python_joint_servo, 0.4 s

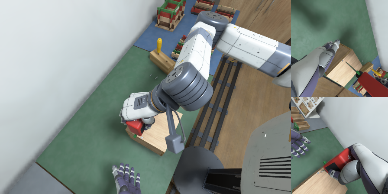R joints 90 14 -73 111 60 -93 69, 472 78 357, 0 1 -100, 91 40 1, 33, tips 28 24 124, 19 75 126, 3 69 125, -12 65 122, -27 68 109. L joints 28 79 -36 132 92 -44 130, 438 169 283, 19 -97 -15, -36 -21 91, 30, tips 55 -104 75, 27 -144 97, 4 -154 102, -18 -145 97, -40 -123 85. Torso joints 799. Base. Camera 376 175 773, 26 -40 -88, -87 -49 -3
right.servo_j([1.565, 0.241, -1.281, 1.937, 1.049, -1.614, 1.196])
right.gripper.move(0.033)
right.move_thumb(0.028, 0.024, 0.124)
right.move_index(0.019, 0.075, 0.126)
right.move_middle(0.003, 0.069, 0.125)
right.move_ring(-0.012, 0.065, 0.122)
right.move_little(-0.027, 0.068, 0.109)
left.servo_j([0.496, 1.386, -0.630, 2.301, 1.612, -0.776, 2.261])
left.gripper.move(0.030)
left.move_thumb(0.055, -0.104, 0.075)
left.move_index(0.027, -0.144, 0.097)
left.move_middle(0.004, -0.154, 0.102)
left.move_ring(-0.018, -0.145, 0.097)
left.move_little(-0.040, -0.123, 0.085)
torso.move(0.799)
base.move(0.000, 0.000, 0.000)

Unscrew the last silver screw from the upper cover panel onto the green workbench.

right.servo_j([1.563, 0.237, -1.282, 1.946, 1.046, -1.619, 1.207])
right.gripper.move(0.018)
right.move_thumb(0.024, 0.062, 0.108)
right.move_index(0.020, 0.048, 0.118)
right.move_middle(0.004, 0.059, 0.121)
left.servo_j([0.494, 1.388, -0.630, 2.302, 1.611, -0.773, 2.261])
left.move_thumb(0.056, -0.104, 0.075)
left.move_middle(0.004, -0.153, 0.102)
left.move_ring(-0.018, -0.145, 0.098)
left.move_little(-0.040, -0.124, 0.084)
